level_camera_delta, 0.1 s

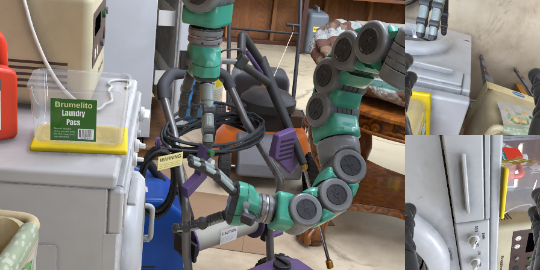R 20 577 1218, -99 -14 -9, 14 -99 1, 126, tips 0 -76 146, 12 74 147, -12 74 147. L 25 391 1128, 0 100 0, 24 0 -97, 126, tips 0 75 145, 12 -74 146, -12 -74 146. Camera 1379, 3 34 94, 100 -9 0

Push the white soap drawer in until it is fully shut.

done
